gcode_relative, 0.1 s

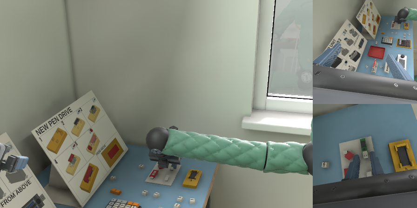R 514 -661 40, -10 -61 -79, -99 16 0, 25. L 748 6 440, 22 -84 -50, -94 -3 -35, 110. Camera 367 509 727, 15 -92 -35, -99 -15 -3

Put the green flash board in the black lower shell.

T1 G91 G1 X0.0 Y-1.9 Z-3.2
